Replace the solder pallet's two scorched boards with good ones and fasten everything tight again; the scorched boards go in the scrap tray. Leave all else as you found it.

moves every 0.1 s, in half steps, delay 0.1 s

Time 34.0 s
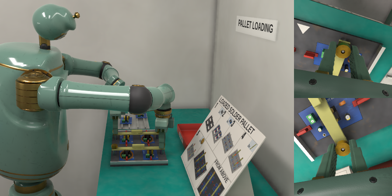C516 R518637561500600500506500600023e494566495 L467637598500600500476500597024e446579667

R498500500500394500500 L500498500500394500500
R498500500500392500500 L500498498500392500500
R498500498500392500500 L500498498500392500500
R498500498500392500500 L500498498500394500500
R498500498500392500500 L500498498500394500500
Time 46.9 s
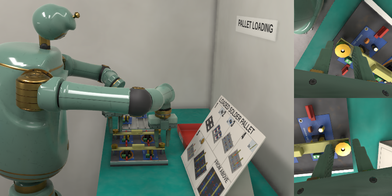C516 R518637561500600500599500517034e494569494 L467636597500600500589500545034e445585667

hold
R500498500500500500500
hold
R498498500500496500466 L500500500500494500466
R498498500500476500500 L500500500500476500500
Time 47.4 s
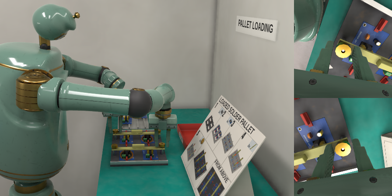C516 R518637561500600500600500498034e494570494 L467636597500600500596500527034e444586667

R500500498500452500500 L500498500500452500500
R498500498500422500500 L500498500500422500500
R498500498500400500500 L500498500500400500500
R498500500500390500500 L498498500500392500500
R498500500500388500500 L498498500500390500500
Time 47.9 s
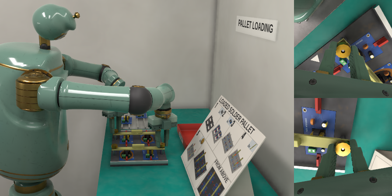C516 R518637561500600500587500550025e494567494 L467636598500600500568500573023e445583667

R498500498500390500500 L498498500500390500500
R498500498500390500500 L498498498500388500500
R498500498500388500500 L498498498500388500500
R498500498500388498500 L498498498500390500500
R498500498500388498500 L498498498500388500500e506488498
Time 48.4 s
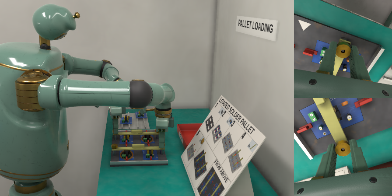C516 R518637561499600500500500600025e495563495 L467636598500600500470500595023e447577668

R498500498500390500500 L498498498500390502500
R498500498500388500500 L498498498500388502500
R498500498500388500500 L498498496500388500500
R498500498500388500500 L500498496500388500500
R498500498498390500500 L500498496500390502500
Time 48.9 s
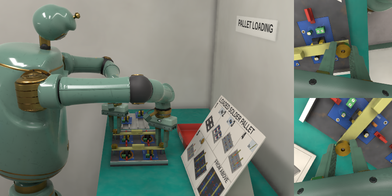C516 R518636562500600501413500549025e495559496 L467636598501600500402501522023e448573668

R498500498498390500500 L500498496500390502500
R498500498500390500500 L500498496498390500500
R498500498500388500500 L500498496498386500500
R498500498500388500500 L500498496500388500500e502492500
R498500498500388500500 L500498496500390500500
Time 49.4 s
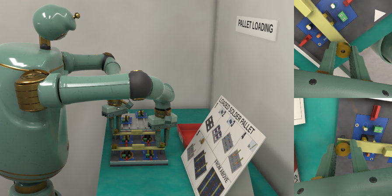C516 R518636562500600500414500450025e494556498 L467636598500600500432500426023e449568667

R498500498500390500500 L502498496498390500500
R498500498500390500500 L502498496498390500500
R498500498500388500500 L502498496500388500500
R498500498500388500500 L502498498500388500500
R498500498500396500500 L502498498498396500500
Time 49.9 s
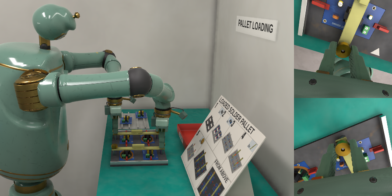C516 R518636562500600500500500400025e494554498 L466636598500600501529501404023e451564666

R498500498500434500500 L502498498500434500500
L500498498500476500500
R498500498500496500500
hold
hold
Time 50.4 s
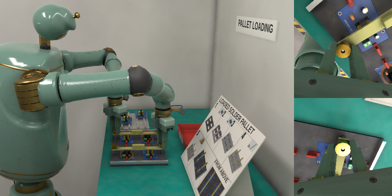C516 R518636562500600500549500413025e494553499 L467636598500600500572500431023e451562666

hold
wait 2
R498500498500524500515 L500498498500524498515
R498500498500552500510 L500498498500552498511
R500498498500580500500 L500498498500580500500
R500498500500600500500 L500500500500600500500
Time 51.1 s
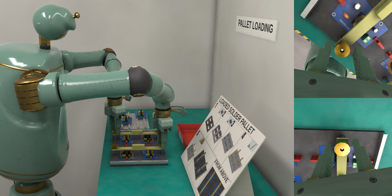C516 R518636561500600500525500403035e494554499 L467636597500600500552500414038e451562666

R500500502500610500500 L500500502500608500500
R498500500500612500500 L500500500500612500500
R498498500500610500500 L498500500500610500500
R500498500500612500500 L498500500500612500500
R500498500500612500500 L498500500500612500500
